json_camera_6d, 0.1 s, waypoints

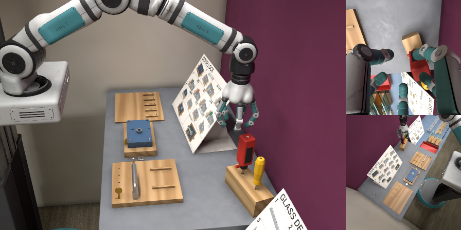R 205 22 1201, -3 86 51, 59 42 -69, 61, tips 0 -39 146, 37 -12 147, 22 31 146, -23 31 146, -37 -12 146. Base. Camera 1713, 2 -86 -51
{"arm": {"position": [0.205, 0.022, 1.201], "rotation": [0.807, -0.282, 0.519, 0.590, 0.425, -0.687], "gripper": 0.061, "thumb": [0.000, -0.039, 0.146], "index": [0.037, -0.012, 0.147], "middle": [0.022, 0.031, 0.146], "ring": [-0.023, 0.031, 0.146], "little": [-0.037, -0.012, 0.146]}, "base": [0.000, 0.000, 0.000]}

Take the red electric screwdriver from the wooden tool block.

{"arm": {"position": [0.246, 0.050, 1.178], "rotation": [0.919, -0.188, 0.347, 0.395, 0.477, -0.786], "gripper": 0.062, "thumb": [0.000, -0.039, 0.147], "index": [0.038, -0.012, 0.146], "middle": [0.023, 0.031, 0.146], "ring": [-0.023, 0.031, 0.146], "little": [-0.037, -0.012, 0.146]}, "base": [0.000, 0.000, 0.000]}
